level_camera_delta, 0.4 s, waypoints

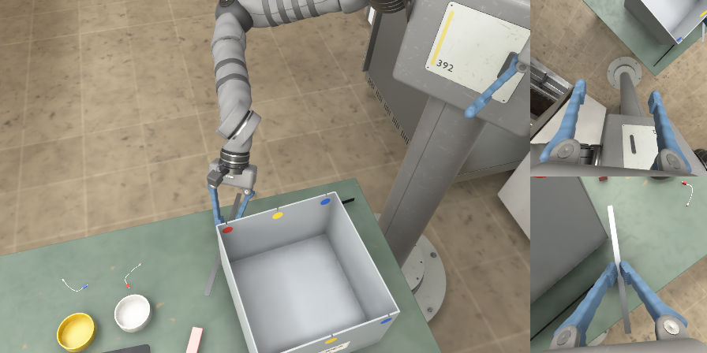R -81 876 506, -13 83 -54, -97 0 23, 5. L 389 492 461, 0 100 0, -75 0 67, 124. Camera 894, 1 80 60, 100 -1 0

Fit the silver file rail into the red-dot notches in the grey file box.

R506503555501500500502 L500500500
